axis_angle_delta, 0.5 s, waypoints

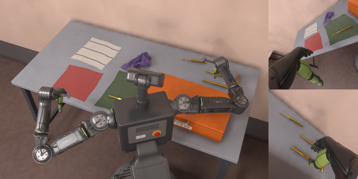R 367 -597 105, -2 1 -100, 79 -62 -2, 35, tips 15 22 124, 21 72 126, 4 71 125, -13 72 122, -27 73 109. L 269 400 232, 0 0 -100, -94 35 0, 96, tips 15 12 123, 21 -106 124, 4 -106 125, -13 -107 122, -28 -104 102. Base. Camera -917 248 1562, 66 -15 -74, -24 -97 -2

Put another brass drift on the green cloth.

right position: -0.4 -2.3 -6.1; rotation: -0.45 -0.86 -0.25 1.5; gripper: 3.5; thumb: 0.0 0.0 0.0; index: 0.1 0.1 0.0; middle: 0.0 0.0 0.0; ring: 0.0 0.0 0.0; little: 0.0 -0.1 0.0
left position: 0.0 0.0 0.0
base: 0.0 0.0 0.0
